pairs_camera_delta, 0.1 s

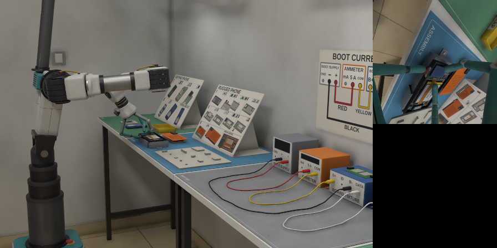R -195 68 2285, 50 78 37, 77 -60 22, 45, tips 0 -29 168, 25 15 167, -25 15 168. Base. Camera 518, 0 -98 -19

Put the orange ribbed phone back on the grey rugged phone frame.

position x=-4 y=-3 z=-2 rotation rx=+0.1 ry=+0.0 rz=+0.0 grip=-1 thumb thumb_x=+0 thumb_y=+0 thumb_z=+0 index index_x=+0 index_y=+0 index_z=+0 middle middle_x=+0 middle_y=+0 middle_z=+0
